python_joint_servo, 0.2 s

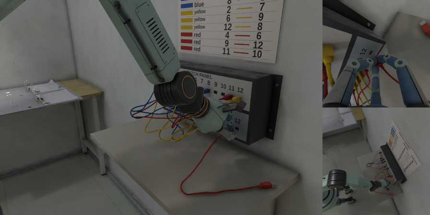R joints 17 39 106 147 26 22, 644 -144 120, 78 0 -62, -62 0 -78, 6, tips 0 -6 145, 12 5 146, -13 5 146. Torso joints 284. Base. Camera 126 -531 414, 55 76 -34, 80 -59 -3
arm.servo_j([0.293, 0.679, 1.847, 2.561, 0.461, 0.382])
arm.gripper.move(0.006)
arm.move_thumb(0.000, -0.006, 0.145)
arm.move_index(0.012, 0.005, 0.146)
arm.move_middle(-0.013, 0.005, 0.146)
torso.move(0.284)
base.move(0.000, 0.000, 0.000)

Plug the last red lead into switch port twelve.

arm.servo_j([0.283, 0.689, 1.825, 2.593, 0.449, 0.353])
arm.gripper.move(0.000)
arm.move_thumb(0.000, -0.001, 0.142)
arm.move_index(0.000, 0.000, 0.140)
arm.move_middle(-0.001, 0.000, 0.140)
